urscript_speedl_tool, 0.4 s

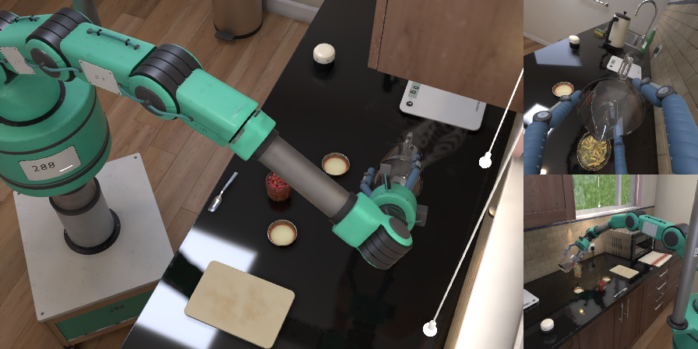R 270 1263 865, 25 49 84, 58 -77 27, 108. Camera 1430, -3 82 57, 100 3 0

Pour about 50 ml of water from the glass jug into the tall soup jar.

speedl(in_tool([-0.001, -0.001, -0.001, -0.03, 0.01, -0.01]), a=5)
rq_move(59)
